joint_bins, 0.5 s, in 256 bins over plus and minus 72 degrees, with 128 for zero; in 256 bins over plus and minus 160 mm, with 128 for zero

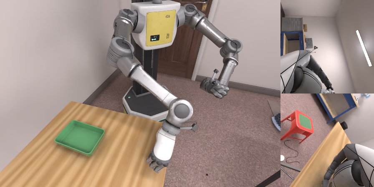R joints 78 43 -96 63 56 -77 81, 804 -391 717, -22 -29 -93, 78 -63 1, 0, tips 18 42 122, 20 59 124, 7 47 74, -11 44 65. L joints 59 34 -82 77 -90 -56 -85, 680 -41 904, 9 -78 62, -99 -12 0, 0, tips 17 -39 134, 17 -61 135, 7 -49 68, -11 -47 60. Torso joints 544. Camera 1016 -536 1273, -70 30 -64, 40 92 -1

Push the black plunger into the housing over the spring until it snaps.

115 161 144 155 138 179 109 0 128 128 128 128 128 128 128 128 128 128 128 128 128 128 128 127 127 127 129 0 128 128 128 128 128 128 128 128 128 128 128 128 131
